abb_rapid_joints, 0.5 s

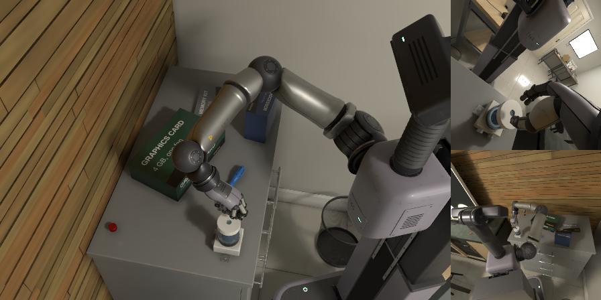R joints 122 37 58 90 151 88 76, 424 -81 148, 1 0 -100, -80 59 -1, 32, tips 13 17 104, 20 61 105, 5 62 105, -8 34 55. Torso joints 827. Base. Camera 569 466 1048, -15 -63 -76, -97 23 1
MoveAbsJ [122.1,37.3,58.5,90.4,151.2,87.6,76.2], vmax, fine, tool0;
g_MoveTo 32.3;
Set_thumb [12.7,16.9,104.5];
Set_index [19.5,61.3,104.9];
Set_middle [5.2,62.3,104.9];
Set_ring [-8.3,34.1,55.0];
Set_torso [827.4];
Set_base [0.0,0.0,0.0];

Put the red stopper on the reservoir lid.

MoveAbsJ [121.2,22.3,61.5,88.3,132.2,111.8,20.2], vmax, fine, tool0;
g_MoveTo 32.6;
Set_thumb [12.9,16.4,104.4];
Set_index [19.5,61.4,104.9];
Set_middle [5.2,62.2,105.0];
Set_ring [-8.3,34.1,55.1];
Set_base [0.0,0.1,0.0];
